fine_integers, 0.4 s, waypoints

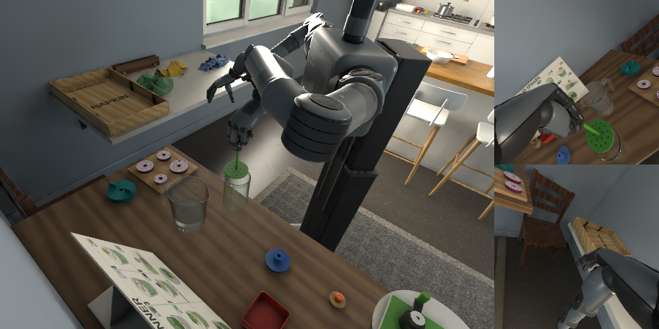R 403 -460 78, 0 0 -100, 100 0 0, 96, tips 17 -13 122, 29 106 123, 6 107 125, -18 107 121. L 364 159 271, 1 0 -100, -72 -69 -1, 0, tips 17 -42 123, 24 -51 124, 6 -56 124, -14 -43 57. Base. Camera 436 794 747, -12 -75 -65, -99 8 10
40301,-46010,7772,-22154,-22241,-6,9600,1683,-1269,12194,2906,10596,12350,560,10700,12461,-1797,10679,12108,36361,15861,27147,-28818,12292,-185,0,1704,-4176,12277,2384,-5089,12352,560,-5583,12423,-1355,-4288,5671,0,0,0

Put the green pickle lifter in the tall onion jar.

40332,-45970,7797,-22145,-22248,-10,9600,1682,-1267,12194,2905,10594,12350,560,10698,12462,-1797,10677,12109,35690,15637,25878,-28941,12213,-52,0,1643,-4904,12030,2400,-4897,12281,560,-4895,12110,-1342,-4249,5670,17,0,-4
